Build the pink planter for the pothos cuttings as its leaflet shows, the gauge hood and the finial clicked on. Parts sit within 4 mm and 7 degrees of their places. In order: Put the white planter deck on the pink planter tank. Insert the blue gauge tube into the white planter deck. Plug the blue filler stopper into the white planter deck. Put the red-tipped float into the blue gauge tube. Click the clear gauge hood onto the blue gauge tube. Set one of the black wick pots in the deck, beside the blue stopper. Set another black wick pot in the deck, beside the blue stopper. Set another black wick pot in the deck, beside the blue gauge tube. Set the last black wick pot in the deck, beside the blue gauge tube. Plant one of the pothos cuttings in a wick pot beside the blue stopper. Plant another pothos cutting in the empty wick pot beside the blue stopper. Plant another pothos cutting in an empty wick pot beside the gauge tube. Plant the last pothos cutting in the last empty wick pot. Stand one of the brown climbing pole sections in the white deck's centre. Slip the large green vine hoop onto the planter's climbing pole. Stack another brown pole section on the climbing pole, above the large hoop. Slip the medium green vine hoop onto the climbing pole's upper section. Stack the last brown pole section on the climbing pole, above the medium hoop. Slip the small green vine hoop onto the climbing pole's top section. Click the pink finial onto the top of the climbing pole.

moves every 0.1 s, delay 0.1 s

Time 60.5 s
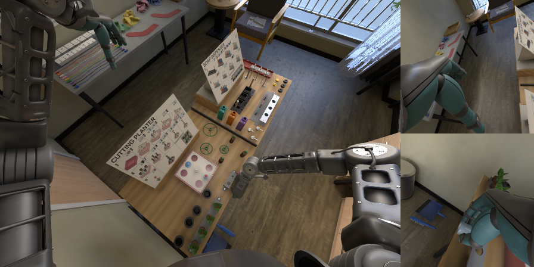C566 R550705252503600498448500414018t515528624i524562625m507562626r490541558e621594267 L432572355500600500499500400096t515512623i521394624m504394625r487393622e399575263 E490566

R474474493509509513500t503528489m498485493r500501499
R475475494510510512500
R475476496510510512500
R476476499511509512500
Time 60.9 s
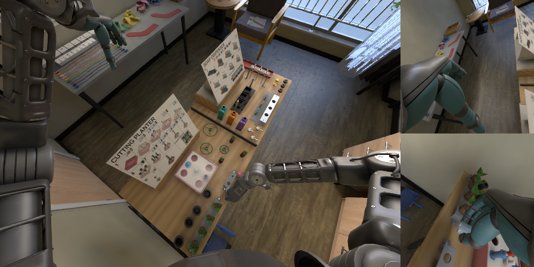C566 R537692249484597515435501424018t515529624i524562625m506562626r490543556e630590259 L432572355500600500499500400096t515512623i521394624m504394625r487393622e399575263 E490566

R477476501511509512500
R478477503511509512500
R479478505512509511500
R480478508513509510500
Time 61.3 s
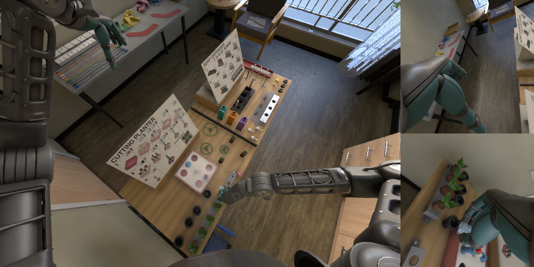C566 R526681251471589534425501434018t515529624i524562625m506562626r490543556e634591251 L432572355500600500499500400096t515512623i521394624m504394625r487393622e399575263 E490566

R481478510513510510500
R483478513513510510500
R483479515514509509500
R483479517515509508500
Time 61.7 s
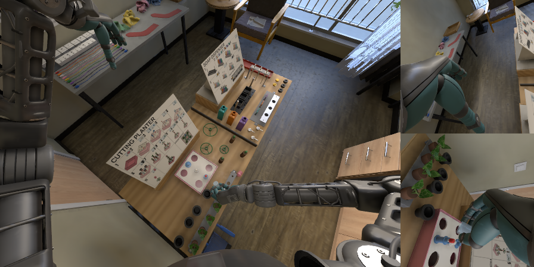C566 R518671257465576555416500446018t515529624i524562625m506562626r490543556e636597242 L432572355500600500499500400096t515512623i521394624m504394625r487393622e399575263 E490566

R482480519515510508500
R482482520514510507500
R482486520514509506500
R486497515512508505500
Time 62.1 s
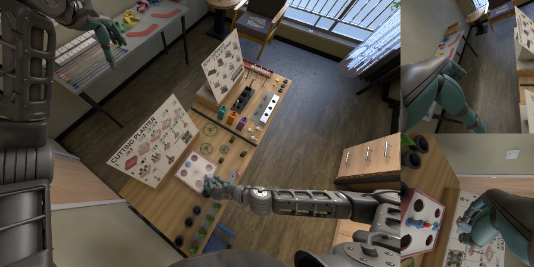C566 R510662266467559574409500459018t515529624i524562625m506562626r490543556e633607235 L432572355500600500499500400096t515512623i521394624m504394625r487393622e399575263 E490566

R490510509510507504500
R495523504511507504500
R497531500513507504500
R499535497512507503500
